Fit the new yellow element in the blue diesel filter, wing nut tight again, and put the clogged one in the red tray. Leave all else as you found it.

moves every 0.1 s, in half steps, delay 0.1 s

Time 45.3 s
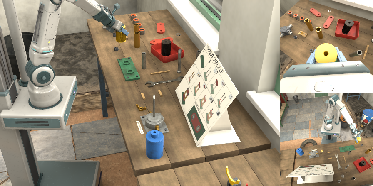C535 R474738731546574549573500432055e407645641

R577460423500524500500
R573468420500524500500
R571472417500524500500
R568476410500524500500
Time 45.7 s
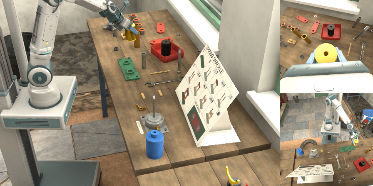C535 R488731717553574542562500422055e406644636

R565480408500524500500
R562484404500524500500
R559488402500522500500
R554490399500522500500
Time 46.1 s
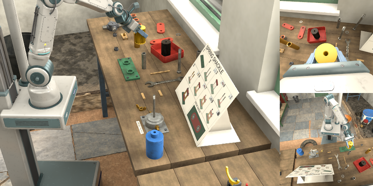C535 R502727698559574532547500412055e406643631

R549494399498522499500
R546496397498522499500
R541496394500522500500
R537496392500522500500
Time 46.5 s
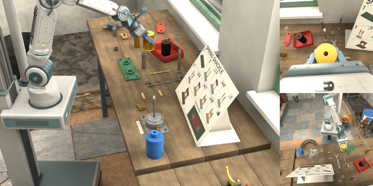C535 R512726677564574522533500406055e405643627

R531498390500522500500
R526498390500522500500
R523498388500522500500
R519498388500520500500
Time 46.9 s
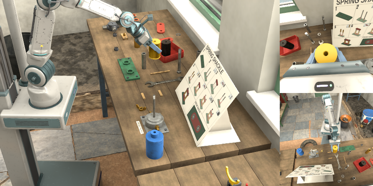C535 R519725654566574512518500402055e405643624

R514498387500520500500
R508496386500522500500
R502496387498522499500
R498498387498522499500
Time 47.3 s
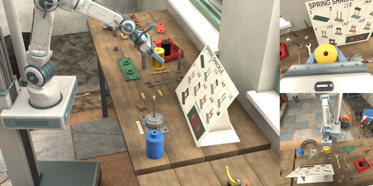C535 R522725627567574501500500400055e404643619

R494498386500522500500
R489498386500522500500
R485498389500520500500
R482502394500520500500
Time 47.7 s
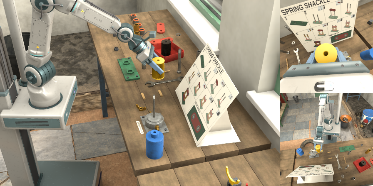C535 R521725604567574490485500401055e403643616

R479506403500520500500
R481510423500516500500
R484514449500512500500
R491516469499508502500
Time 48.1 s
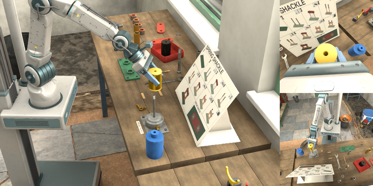C535 R517726587565574483474501404055e402643613

hold
R499502497500502500500
hold
hold
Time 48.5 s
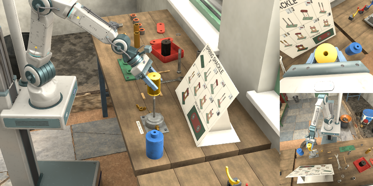C535 R516728582564574480470500405055e403643613

R502512501498500499500
R502524501
R502536501
R500542500
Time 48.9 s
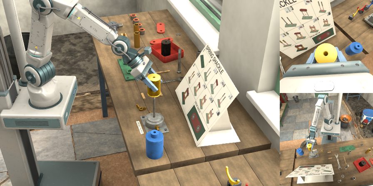C535 R516731583564574479470500405055e406644613

R500560500
R500572500
R500582500
R500582500
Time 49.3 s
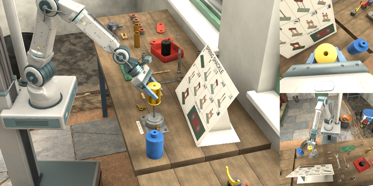C535 R516742582564574479470500405055e412646613

R500574500
R499558497e549520523
R498540499e536516517
R500528500e523512509
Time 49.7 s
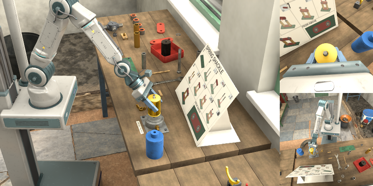C535 R516758582565574480470500405055e423650617

R501514498e512508503
R500504500500500500525e504502500
R500502500e501500498
hold
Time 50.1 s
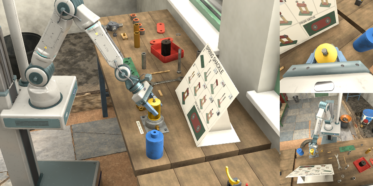C535 R516761582564574479470500405055e426652618

hold
hold
hold
R498474499
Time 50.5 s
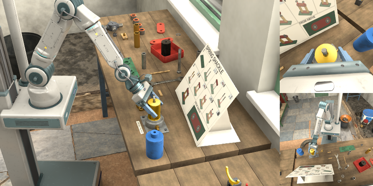C535 R516762582564574479470500405080e427652618

R499446497500502500500
R497418493499506497500
R494410487500508500504
R489410475500512500500
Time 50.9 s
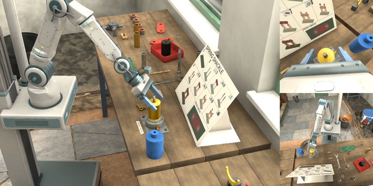C535 R516750582564573478467500406080e419648617

R484420457500514500508
R479448445500514500500
R474478431499514497506
R470512419499512497500
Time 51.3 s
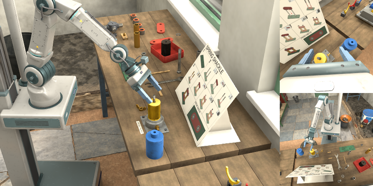C535 R512736572562573471458500409094e408644614

R466534412500512500505
R467550410500514500500
R472556415498512499503
R479556429498510499500
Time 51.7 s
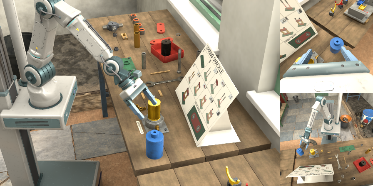C535 R505745552559572465449500414102e411647607

R485552440500510500500
R495542462500508500500
R502532480
R504518493498502499500
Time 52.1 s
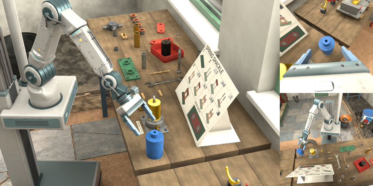C535 R503753544558572462445500417102e417650603

hold
hold
hold
R516520489
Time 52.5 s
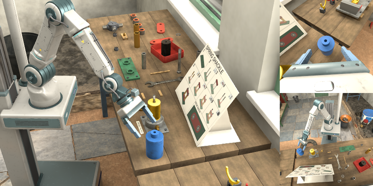C535 R504755543558572461444500417102e420651603

R534542478
R546558469
R546556469
R536544475
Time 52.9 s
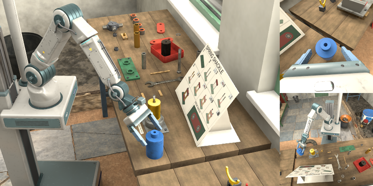C535 R512765537557572461444500417102e431659597

R525532485
R511516493
R504504498
hold
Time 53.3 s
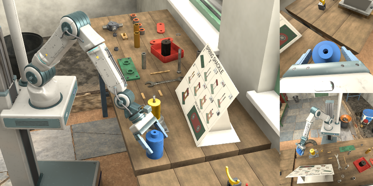C535 R515769535558572461444500417102e435663595

R500500500500500500460
R500500500500500500460
R500500500500500500460
R500500500500500500490
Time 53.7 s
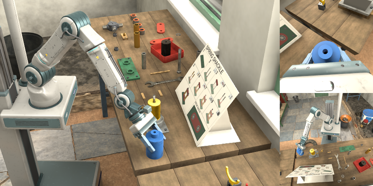C535 R515769535558572461444500417071e435663595

R500500500500500500490
R500500500500500500490
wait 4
R501472503500498500500
R500440507
R499412521500494500500
R501402538500492500500
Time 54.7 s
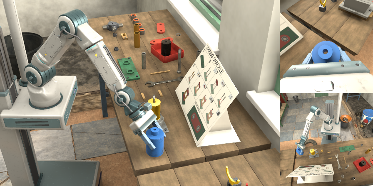C535 R515762536558572462445500417072e428658596

R500402554500490500500
R501406568500488500500
R500414577500488500500
R503418581501488498500
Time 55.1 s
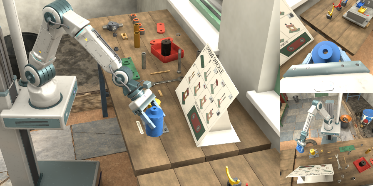C535 R516744546560572466451500413072e417651600

R502422585500486500500
R500428589502486501500
R501436592502486501500
R502446590500488500500
